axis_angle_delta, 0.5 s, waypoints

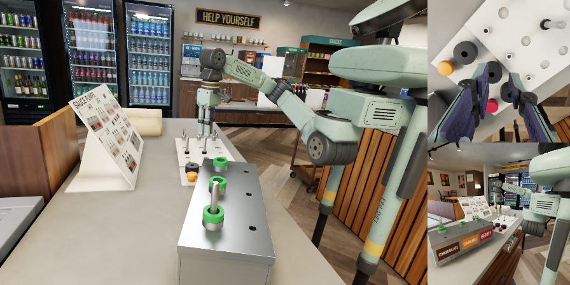R 617 -139 151, 0 1 -100, -52 -86 -1, 26. Base. Camera 607 688 397, -2 -94 -34, -100 -1 8

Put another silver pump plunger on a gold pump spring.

position: 0.6 -11.6 -3.0; rotation: -0.97 -0.22 -0.09 0.4
base: 0.0 0.0 0.0
